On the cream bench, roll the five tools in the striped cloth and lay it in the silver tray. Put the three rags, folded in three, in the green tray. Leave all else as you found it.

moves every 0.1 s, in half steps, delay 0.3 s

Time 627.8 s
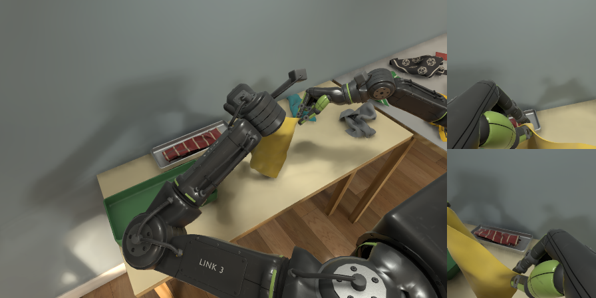C548 R557635402441573466440489579000t514538626i519552626m506545562r490543556l478542551e671631388 L520613385529583547561522424000t516461625i518448626m506455563r490457556l478459551e473616297

R479466500514512488500 L469502486496500507500
R478466497514512488500 L467500485496500507500
R475464494514512488500 L467500483496500507500
R473466492514512488500 L468500482496500507500e490488472
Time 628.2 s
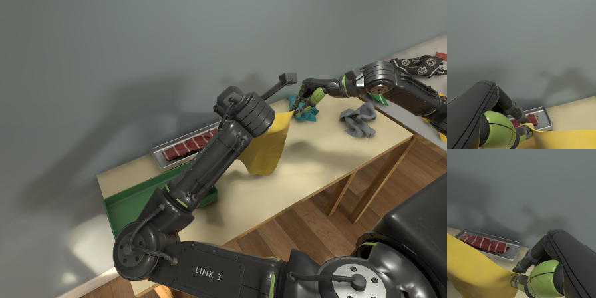C548 R553629403444580480448484584000t514538626i519551626m506545562r490543556l478542551e662629393 L514614383523586544560523423000t516461625i518448626m506455563r490457556l478459551e471614292

R472468489514510490500 L470500482496500505500e489488469
R474472490512508489500 L473498485498500506500
R477476493509508490500 L479498487
R483480495507506492500t502518495i500486495 L483498488497500503500
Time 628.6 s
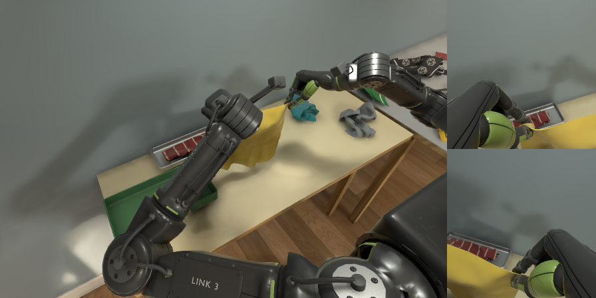C548 R547622403451587494454479586000t514538626i519551626m506545562r490543556l478542551e648624398 L506615380519589541559524422000t516461625i518448626m506455563r490457556l478459551e469613286

R489484494506504495500 L488498492
R493488496503502497500 L493498496499500502500
R497494497 L497498497
R501496498t504517494
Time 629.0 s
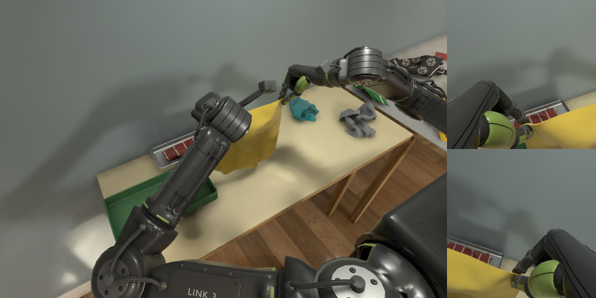C548 R542617402457590503457476587000t513538626i517551625m506545562r490543556l478542551e636619400 L500615377516590540558524422000t516461625i518448626m506455563r490457556l478459551e467611281

L503498499
hold
hold
hold
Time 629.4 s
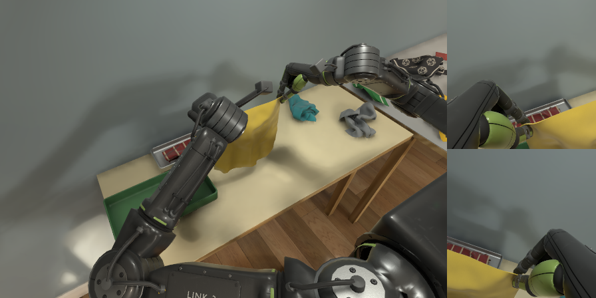C548 R541615401458591505458476587000t512539626i516551626m506545562r490543556l478542551e634617401 L499615376515591539558524422000t516461625i518448626m506455563r490457556l478459551e467611280

L504498499
R504500499
hold
hold
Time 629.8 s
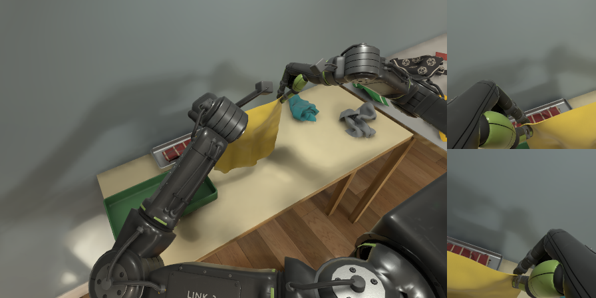C548 R541615401458591505458476587000t512539626i517551626m506545562r490543556l478542551e634617401 L499615376515591539558524422000t516461625i518448626m506455563r490457556l478459551e467611280

hold
L503496499
hold
hold
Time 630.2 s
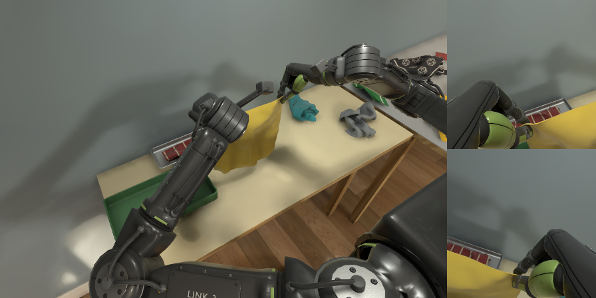C548 R541616401458591505458476587000t512539626i517551626m506545562r490543556l478542551e634617401 L499615376515591539558524422000t516461625i518448626m506455563r490457556l478459551e467611281

hold
hold
hold
hold
hold
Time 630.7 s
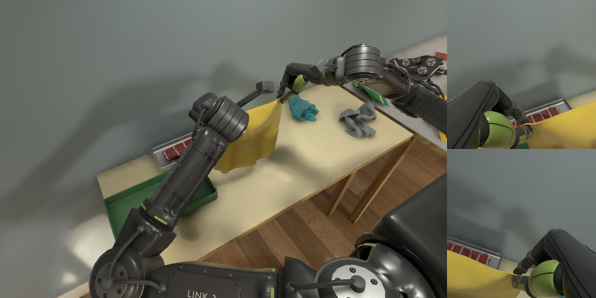C548 R541616401458591505458476587000t512539626i517551626m506545562r490543556l478542551e634617401 L499615376515591539558524422000t516461625i518448626m506455563r490457556l478459551e467611281

L503498499
hold
hold
hold
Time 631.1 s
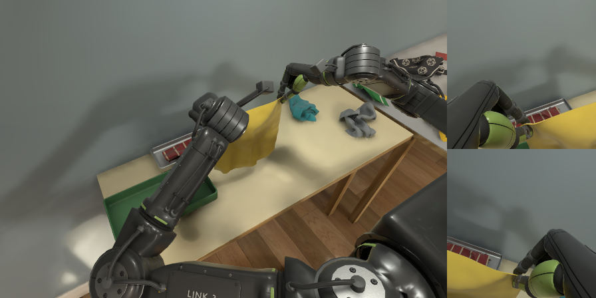C548 R541616401458591505458476587000t512539626i517551626m506545562r490543556l478542551e634617401 L499615376515591539558524422000t516461625i518448626m506455563r490457556l478459551e467611281

hold
hold
hold
hold
hold
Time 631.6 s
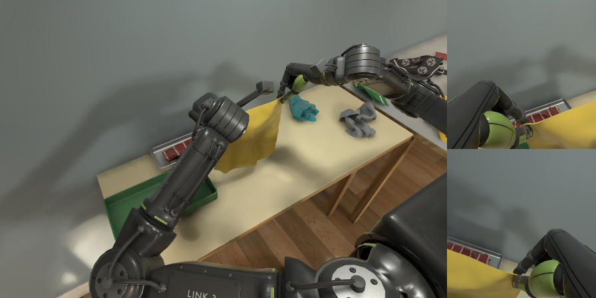C548 R541616401458591505458476587000t512539626i517551626m506545562r490543556l478542551e634617401 L499615376515591539558524422000t516461625i518448626m506455563r490457556l478459551e467611281

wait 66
B500501500
B500509500
B500523500
B500536500
R487496489503500499500 B500545500
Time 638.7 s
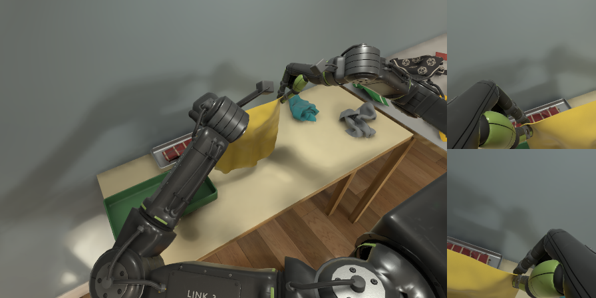C548 R541616401458591505458476587000t512539625i517551626m506545562r490543556l478542551e634617401 L499615376515591539558524422000t516461625i518448626m506455563r490457556l478459551e467611281

B500550500
B500548500
B500541500
B500529500
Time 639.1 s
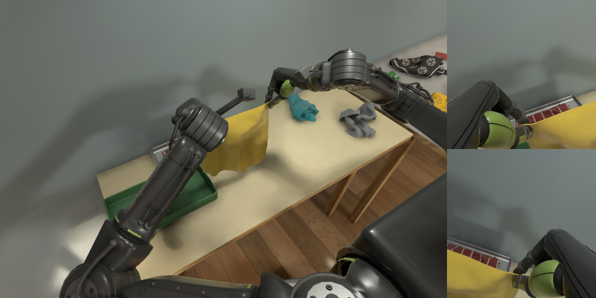C548 R529616394458591505458476587000t512539625i517551626m506545562r490543556l478542551e621617393 L487615369515591539558524422000t516461625i518448626m506455563r490457556l478459551e455611273

B500514500
hold
hold
hold
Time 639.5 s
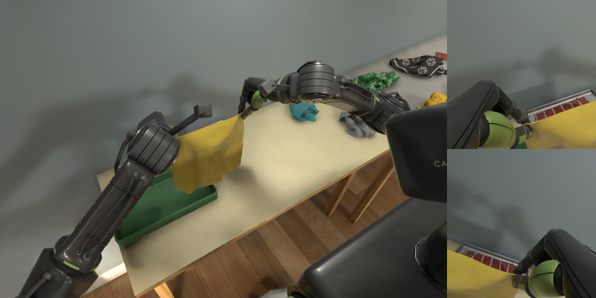C548 R512615384459591506458475587000t512539625i517551626m506545562r490543556l478542551e607617384 L471615359516591539558524422000t516461625i518448626m506455563r490457556l478459551e440611265

hold
hold
hold
hold
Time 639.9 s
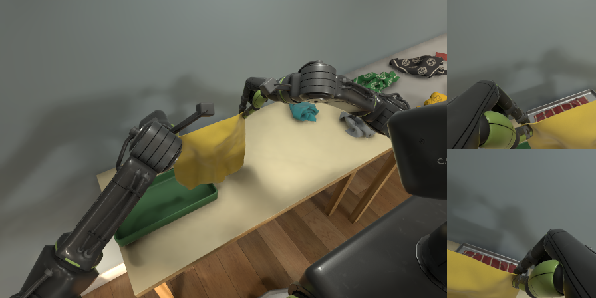C548 R514616385458591505458475587000t512539625i517551626m506545562r490543556l478542551e606617384 L472615360515591539557524422000t516461625i518448626m506455563r490457556l478459551e439611264

hold
hold
hold
hold
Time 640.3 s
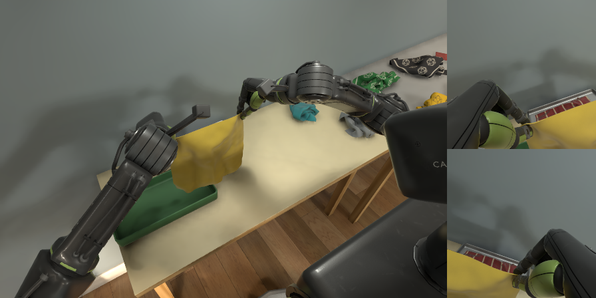C548 R513615384458591505458475587000t512539625i517551626m506545562r490543556l478542551e606617384 L471615359516591539558524422000t516461625i518448626m506455563r490457556l478459551e439611264

hold
R499498497 L498496499
R494496498i502487495 L494496498t500486495
R490496499t504516495i502488495 L490496497i501514495
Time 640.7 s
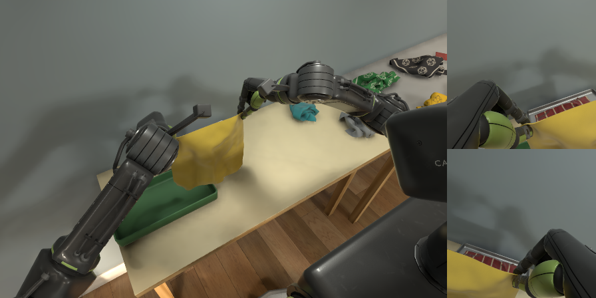C548 R513615385458591505458475587000t512539625i517551626m506545562r490543556l478542551e606617384 L471615360515591539558524422000t516461625i518448626m506455563r490457556l478459551e439611264

R486496498i502488496 L486496498t500487496i501513495
R480496498t504515496 L480496498
R477496499i502488496 L477496499
R473494498 L473496500
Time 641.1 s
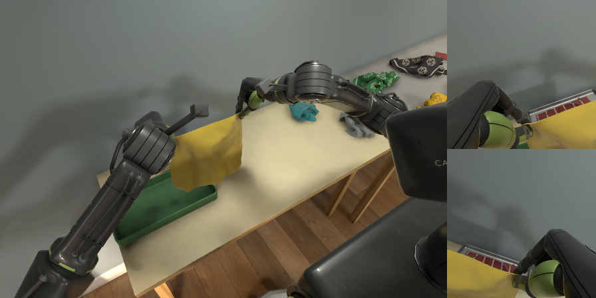C548 R511615385458591505458475587000t512539625i517551626m506545562r490543556l478542551e604617384 L470615359515591539558524422000t516461625i517448626m506455563r490457556l478459551e439611263

R469494499 L469494499499500502500t501488496
R463494497i502489496 L465494497
R461496498500502500500 L461494498i502513496
R460496500 L458494499
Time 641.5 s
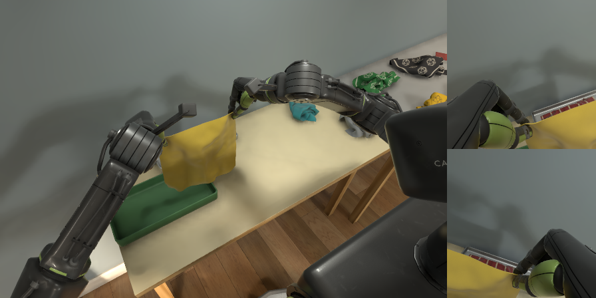C548 R506615384458591505458475587000t512539626i517551626m506545562r490543556l478542551e599616383 L464614359515591539558524422000t515461625i516448626m506455563r490457556l478459551e438611260

R460496500501500498500i502489496 L460496500499500502500
R460496500 L462496501
R460496500t504516496 L460496500499500502500
R458496499 L458496499
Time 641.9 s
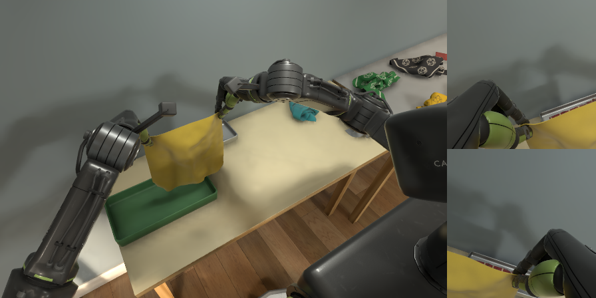C548 R497614384459591506458476588000t512539626i517551625m506545562r490543556l478542551e591615382 L455613359515591539557524422000t515462625i517449626m506455563r490457556l478459551e438610257

R458496499 L458498501499500502500
R456498501503500499500t503517495i501488495 L458498501
R456500501e462484486 L458498501499500504500
R456500501e466482487 L456498501
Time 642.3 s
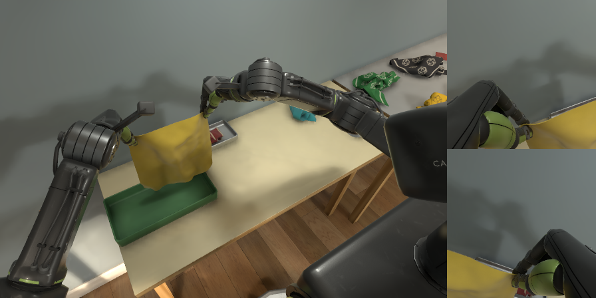C548 R488614384460591506458476587000t513539626i518550625m506545562r490543556l478542551e582613380 L447613359514591538557524421000t515462625i517449625m506455563r490457556l478459551e438610254

R458498501500502500500e463484484 L458498501
R462500501501500498500 L461500503499500502500e499494502
R466500502503500499500 L467502504499500504500
R471508506503500499500 L474506504
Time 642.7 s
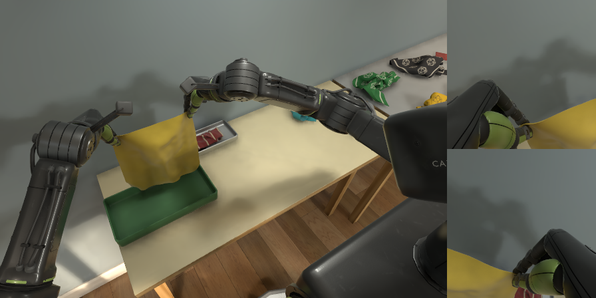C548 R478614385461592507457476587000t512540626i518551626m506545562r490543556l478542551e574609377 L436614360513592537556524421000t515462625i517449625m506455563r490457556l478459551e438609254

R477518505 L478516504499500504500
R485524502503500499500 L484526503
R493530502 L493532502499500504500
R497530501 L500530500
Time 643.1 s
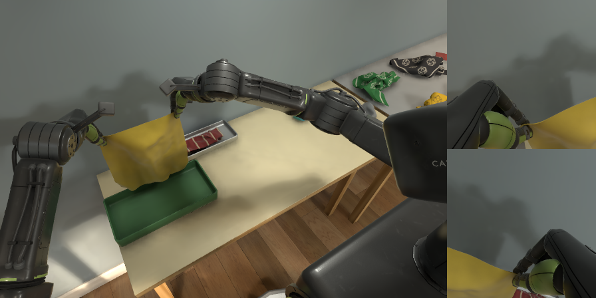C548 R468616386463593508457476587000t512540626i517552626m506545562r490543556l478542551e568607373 L427615361511592537556524421000t515462625i517449625m506455563r490457556l478459551e438609254

R503524499501500498500 L502522501
R505520497 L503518499499500502500
R503516499 L504514499
R503512499502500501500 L504512499
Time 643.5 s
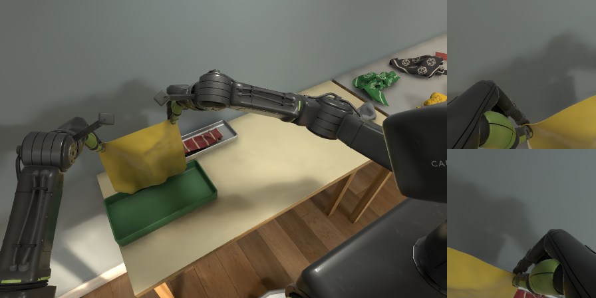C548 R465621386464593509457475587000t512540626i517552626m506545562r490543556l478542551e566610372 L424621361509593536555525420000t515462625i517449625m506455563r490457556l478459551e438611253

R503506499 L503508499
R503502499 L503502499
L504498499499500502500
hold
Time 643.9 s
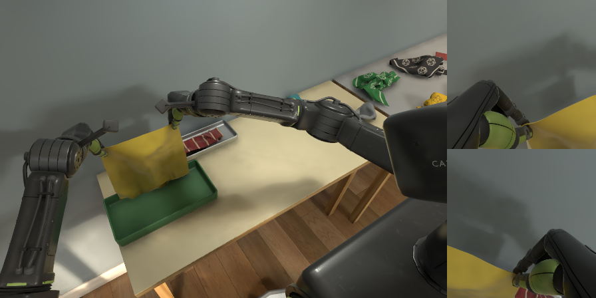C548 R465626386465593509456475586000t512540626i517552626m506545562r490543556l478542551e566612372 L424626361509593535555525420000t515462625i517449625m506455563r490457556l478459551e438613253

hold
hold
hold
hold
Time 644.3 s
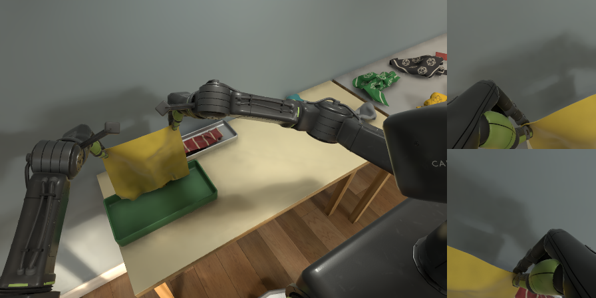C548 R465627386465593509456475586000t512540626i517552626m506545562r490543556l478542551e567613372 L424626361508593535555525420000t515462625i517449625m506455563r490457556l478459551e438613253

hold
hold
R504502499 L503500499
R504506499499500497500 L503506499
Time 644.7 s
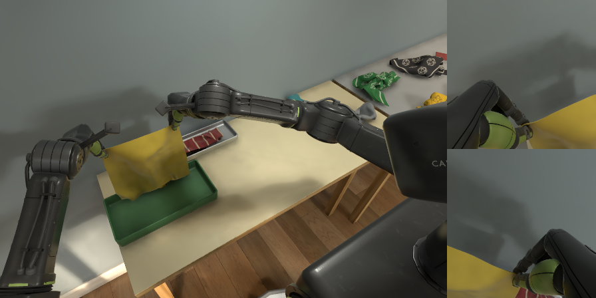C548 R465627386465593509456475586000t512540626i517552626m506545562r490543556l478542551e567613372 L424626361508593535555525420000t515462625i517449625m506455563r490457556l478459551e438613253

R503512497 L503510497499500497500
R504514493 L504514493
R507516490498500499500 L505516491498500499500
R509518490496500499500 L508518488496500499500
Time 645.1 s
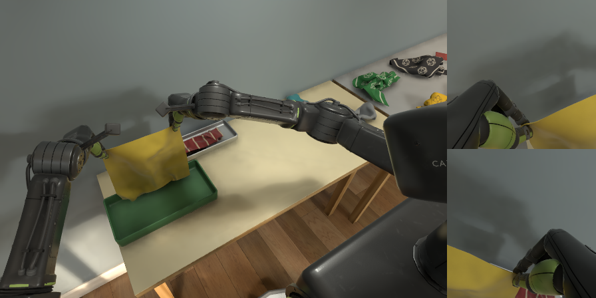C548 R466628386466594509456476587000t512540626i517552626m506545562r490543556l478542551e567613371 L424628361508593535555525420000t515462625i517449625m506455563r490457556l478459551e438613252

R511518487497498497500 L511518485
R514516483497498497500 L514516483496500499500
R514514481496500499500 L514514481495502496500
R514516483496500499500 L514516481495502496500
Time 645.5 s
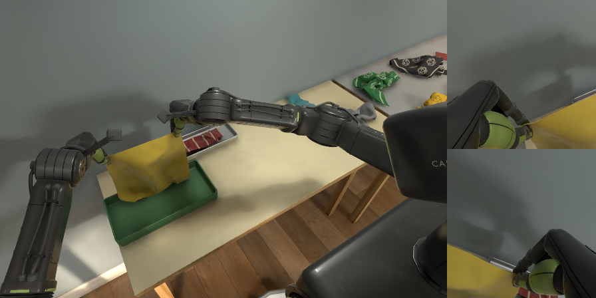C548 R467633384467594507456478587000t512540626i517552626m506545562r490543556l478542551e567616371 L425632359510594533555522420000t515462625i517449625m506455563r490457556l478459551e438614251

R512518483495498496500 L512516483496502499500
R512518483495498496500 L512516483496502499500
R514516483495498496500 L514516483495502496500
R514516483 L514516483495502496500
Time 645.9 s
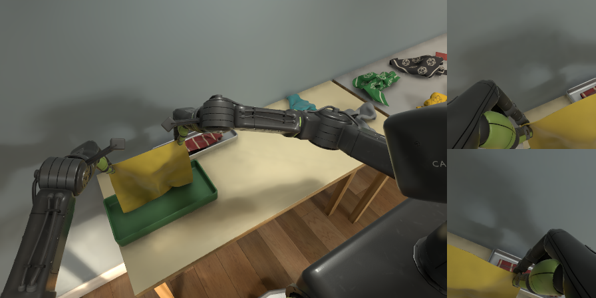C548 R469637380468595504455481587000t512540626i517552626m506545562r490543556l478542551e568619371 L427636355512595530555519419000t515462625i517449625m506455563r490457556l478459551e439614247

R512516483496498499500 L512516483494502498500
R512516483494498498500e504506501 L512516483
R514518483495500496500e504504501 L512518483497500497500
R514518483497500497500 L512518483495502496500
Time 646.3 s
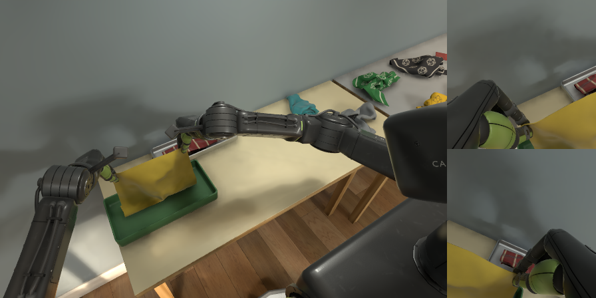C548 R471641376470596501453485587000t512540626i517552626m506545562r490543556l478542551e570621371 L430640352514595526554515417000t515462625i517449625m506455563r490457556l478459551e439614244

R511518485496498499500 L511516485
R511518487496498499500 L513518485496500499500
R511514487 L511516487497500497500
R510512488499500497500 L510512488
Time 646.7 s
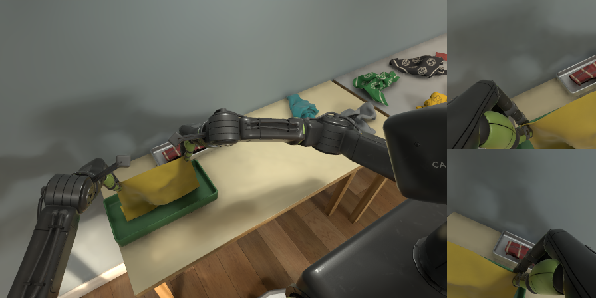C548 R473646373472596497452489587000t512540626i517552626m506545562r490543556l478542551e571623371 L432645348516596523553511416000t515462625i517449625m506455563r490457556l478459551e439614241

R507510492 L507508492498502499500
R504506493498498499500 L506506494
R504502495
hold
